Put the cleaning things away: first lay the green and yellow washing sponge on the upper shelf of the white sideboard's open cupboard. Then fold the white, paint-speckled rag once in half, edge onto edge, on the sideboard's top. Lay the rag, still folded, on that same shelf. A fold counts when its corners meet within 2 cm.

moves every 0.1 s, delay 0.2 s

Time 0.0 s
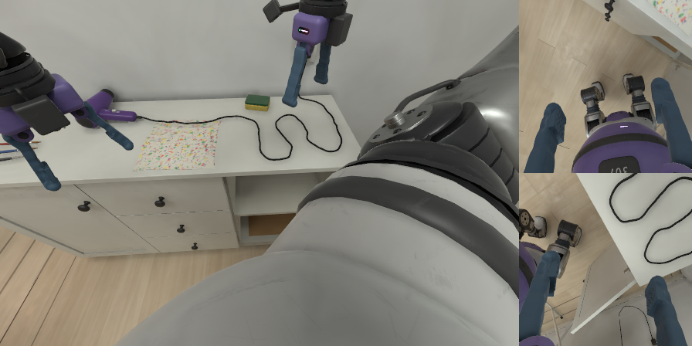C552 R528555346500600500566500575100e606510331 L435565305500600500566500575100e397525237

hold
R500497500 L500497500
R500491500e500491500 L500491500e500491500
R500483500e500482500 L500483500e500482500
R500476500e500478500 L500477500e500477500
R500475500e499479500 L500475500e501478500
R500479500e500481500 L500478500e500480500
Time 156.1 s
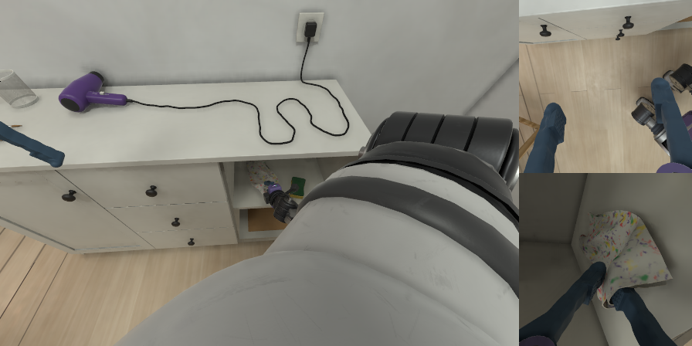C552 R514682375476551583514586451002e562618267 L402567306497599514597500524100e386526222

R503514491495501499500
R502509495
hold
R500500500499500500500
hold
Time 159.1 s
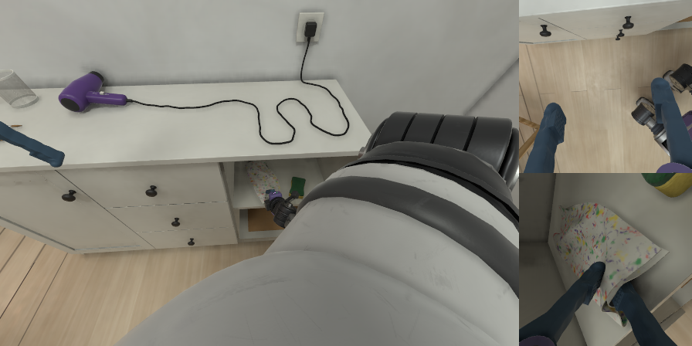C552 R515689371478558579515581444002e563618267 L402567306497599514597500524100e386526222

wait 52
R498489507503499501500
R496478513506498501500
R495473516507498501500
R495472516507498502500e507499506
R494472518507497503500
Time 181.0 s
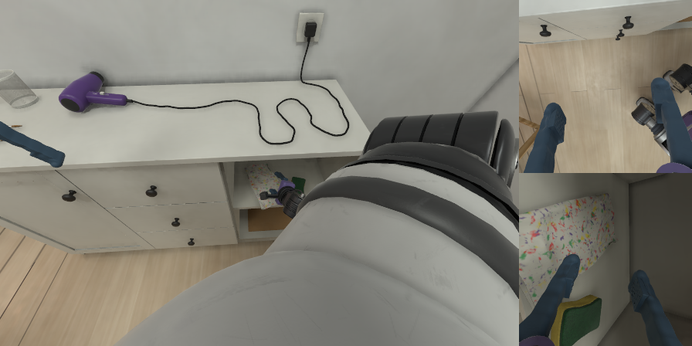C552 R520668372477553581519421558059e579613266 L402567306497599514597500524100e386526222

R499498504504493488500e499501503
R498499503503494490500e499501502
R499499502502495492500
R499499501502496495500e499500501
R500500501501498497500
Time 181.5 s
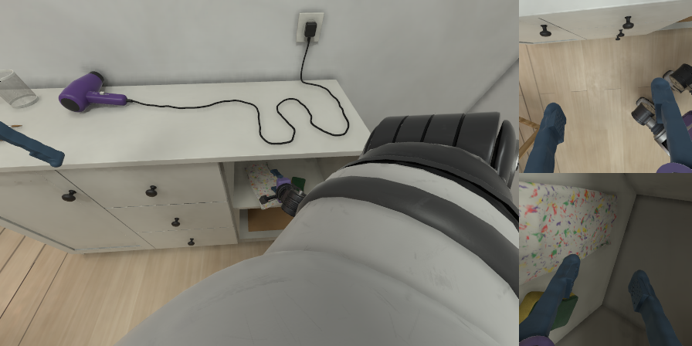C552 R520667374478553582493415553059e578613268 L402567306497599514597500524100e386526222

hold
hold
hold
R498501511501500500491
R497503524501500500477
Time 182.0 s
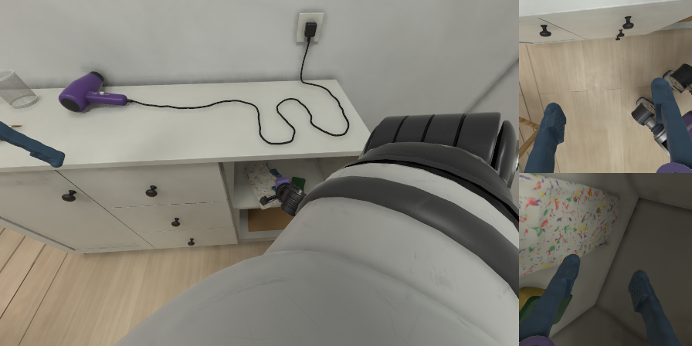C552 R520667374478553582486415551059e578613268 L402567306497599514597500524100e386526222

R496505535
R495507541501499501461
R495507545502499501500
R496508546502500500494
R497509546
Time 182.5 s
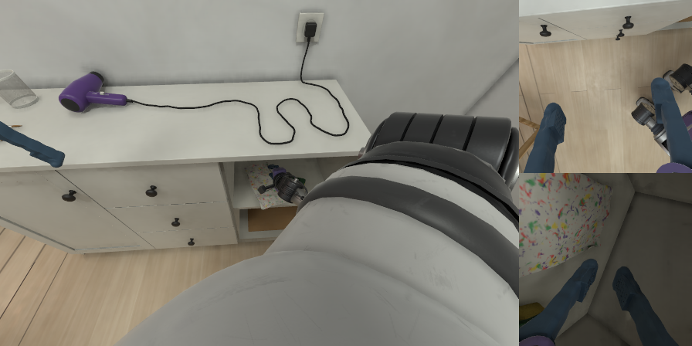C552 R518669391476551583486414549020e575616281 L402567306497599514597500524100e386526222

R498510545501500501500
R499511542502500501500
R500512537502500500500
R500510529501500500500
R500506520
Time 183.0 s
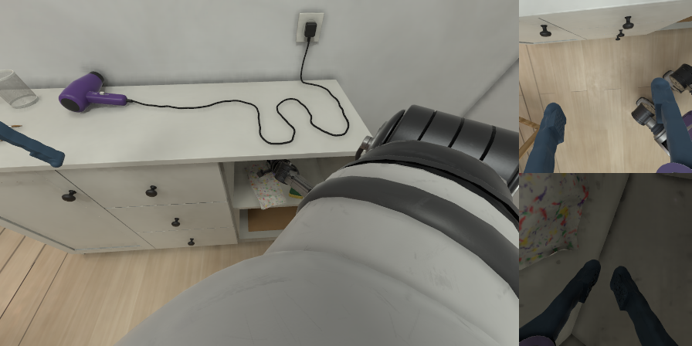C552 R516676417476547585487412546014e561617305 L402567306497599514597500524100e386526222

R500503510
hold
hold
hold
R500500500501500500500
R501500500500501501500
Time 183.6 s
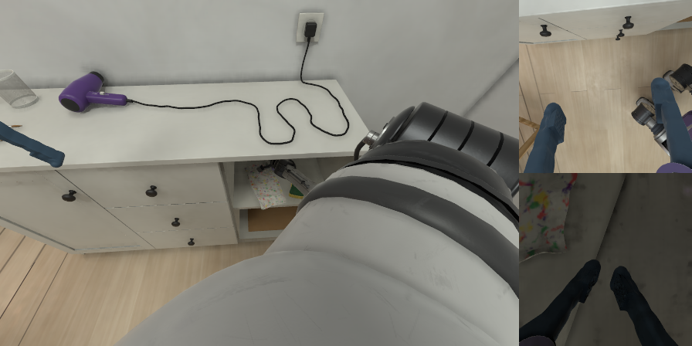C552 R516677423476547585487412545014e557616310 L402567306497599514597500524100e386526222

R504501502498503506500
R508502505496505511500
R509502506496506513500
R508501506496507514500
R509502506495507514500
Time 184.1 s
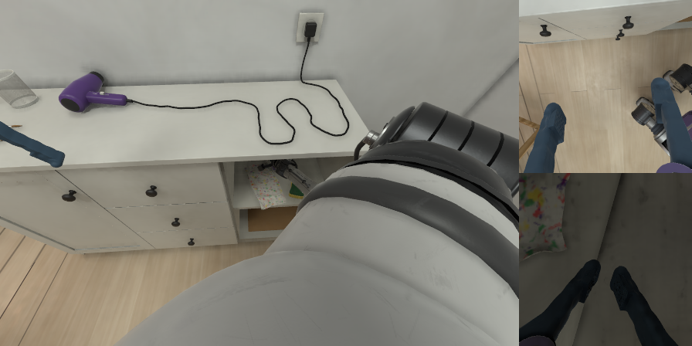C552 R518678424476547585497412548014e557615311 L402567306497599514597500524100e386526222

R509502507495507514500
R509502506495507513500
R509501506496506513500
R510501507496506513500
R509502506495507514500
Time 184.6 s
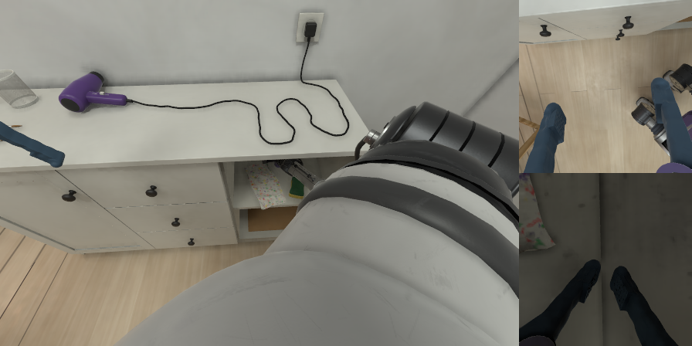C552 R523679427474548584526420554014e559613315 L402567306497599514597500524100e386526222

R509502506495507514500
R509502505496506512500
R506501504498504507500
hold
hold
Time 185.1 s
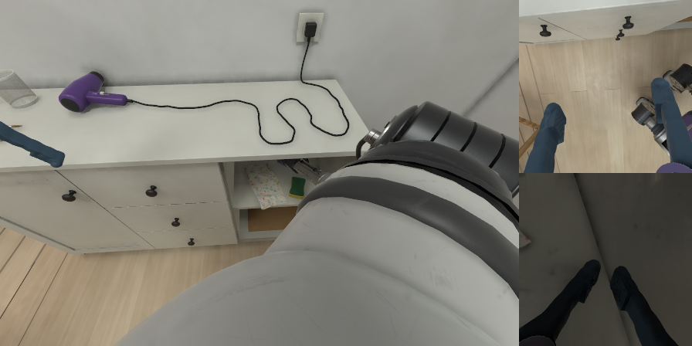C552 R528680431472548583552434555014e562610320 L402567306497599514597500524100e386526222

hold
R490500492499497493500
R480499485499494486500
R477499483500494483500
R477500483500494483500
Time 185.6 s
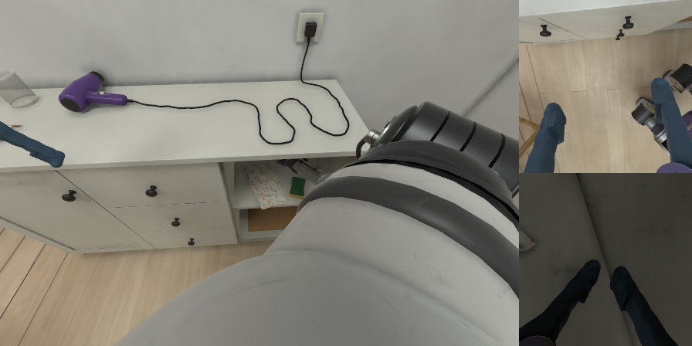C552 R525680429473550582547432557014e562611319 L402567306497599514597500524100e386526222

R477500482499493483500
R477500482499493483500
R477502482499493483500
R478505483499492483500
R479507483498492484500
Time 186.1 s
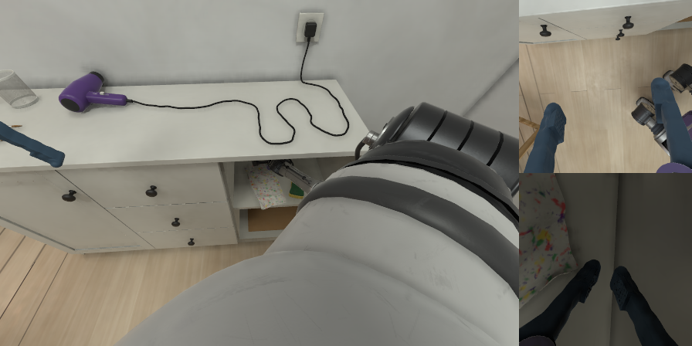C552 R512680418482560578512422562014e559615312 L402567306497599514597500524100e386526222

R481509484498493485500
R486512489499495491500
R492514494
R497510497
hold
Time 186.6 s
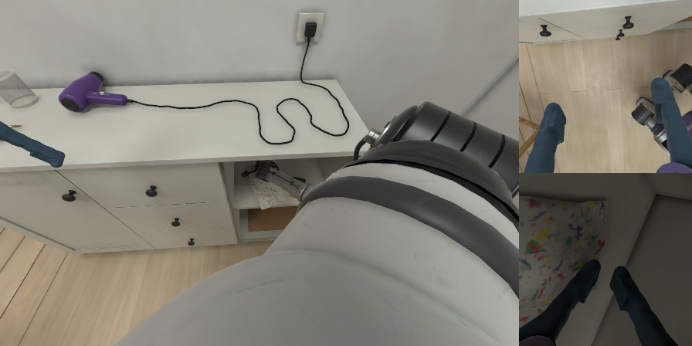C552 R503685412487564575489423563014e555615312 L402567306497599514597500524100e387526222

hold
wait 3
R500501500
R501502500
R500502500
R500502500
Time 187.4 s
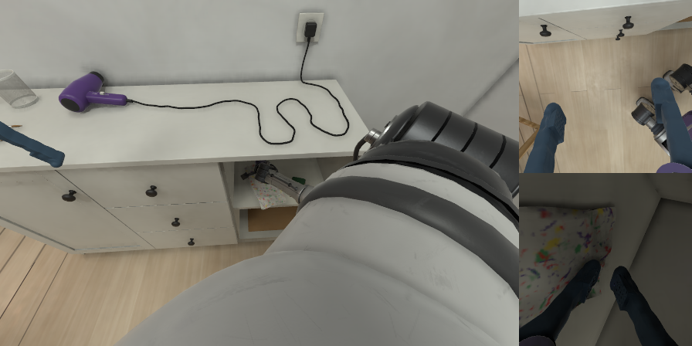C552 R503686411487564575489423563014e553616312 L402567306497599514597500524100e386526222

R500503500
R500503500
R500502500
R500502500
R500503500
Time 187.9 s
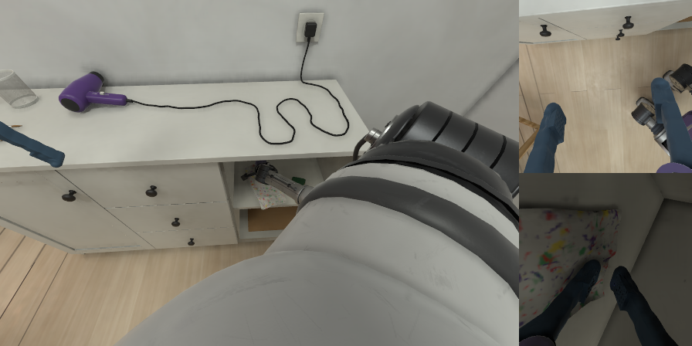C552 R503688411487564575490423563014e552616312 L402567306497599514597500524100e386526222

R500503500
R501504500
R500500500
hold
hold
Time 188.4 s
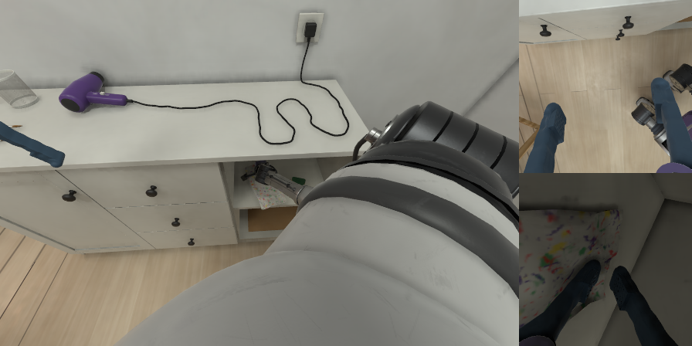C552 R503688411487564576489423563013e551616312 L402567306497599514597500524100e386526222

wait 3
R501501500
R501502500
hold
R500503499
R500503500
R500503502
R500503504
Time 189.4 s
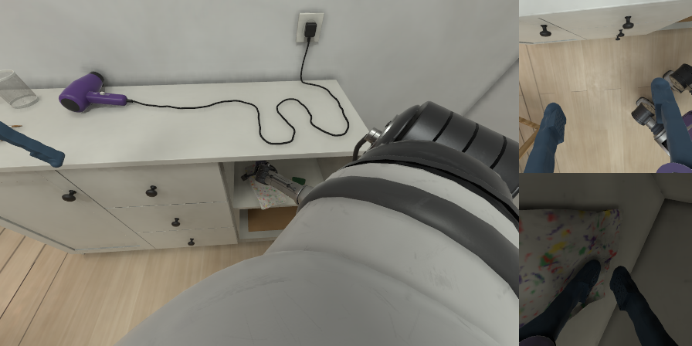C552 R503688411487564576489423563013e552616312 L402567306497599514597500524100e386526222

R500502505
R500502505
R500502505
R499502504
hold
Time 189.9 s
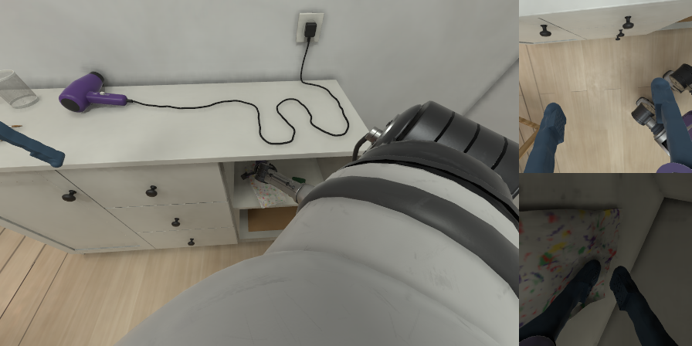C552 R503688413487564575489423563014e550615314 L402567306497599514597500524100e386526222

hold
hold
R500503501
R500503503
R500503505
R500503507
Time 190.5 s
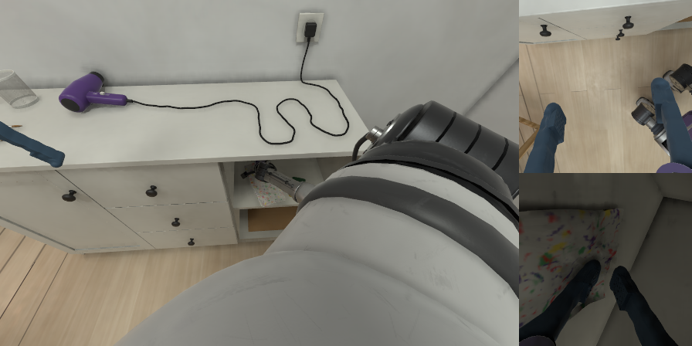C552 R502688414487564576489423563014e550615315 L402567306497599514597500524100e386526222

R499503508
R499503508
R499503508
R499503508
R499503507
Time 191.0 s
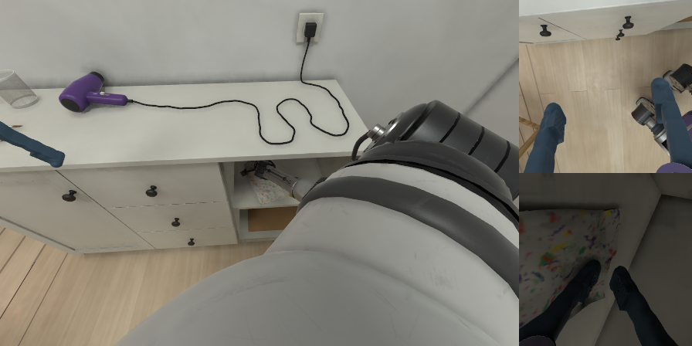C551 R502688418487564576490423563014e547613318 L402567306497599514597500524100e386526222

R499503506
R500503504
hold
hold
hold
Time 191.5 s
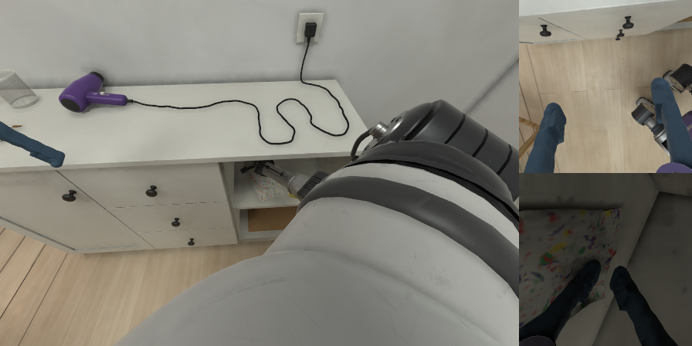C552 R502688422487564576489423563013e544612321 L402567306497599514597500524100e386526222

R501492501
R503484501
R507484504500503505500
R512490506501505511500
R516494508501507514500
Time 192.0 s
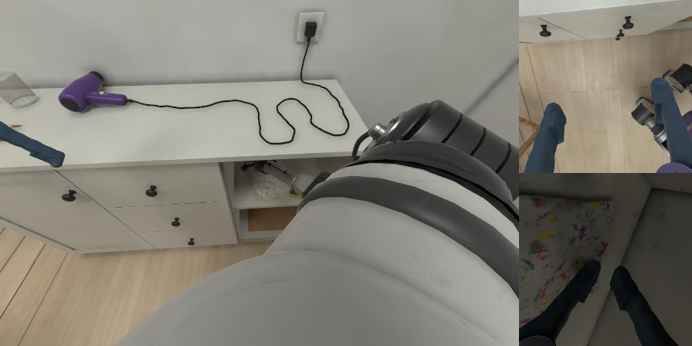C552 R503684422487564575490423564014e548612321 L402567306497599514597500524100e386526222

R519497508501507514500
R519497509501507514500
R520498509501507515500
R519497509501507515500
R519497509501507514500
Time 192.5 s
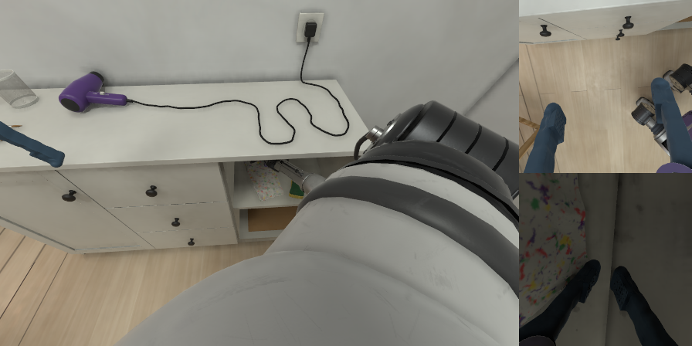C552 R513681427480558579522424561014e555612319 L402567306497599514597500524100e386526222

R520498509501507514500
R520498509501507514500
R518498508501507513500
R515498507501506512500
R508499504500503507500
